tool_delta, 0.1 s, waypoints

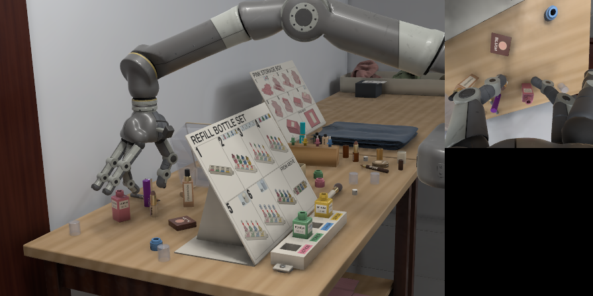R -194 434 1465, -2 100 -2, -78 -2 -62, 50, tips 0 -38 176, 30 124 157, 0 36 178, -30 121 160. Base. Camera 543, -1 24 97, 100 3 0

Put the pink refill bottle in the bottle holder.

R499500501500500500501t500500500m500500500r500504496 B502500500
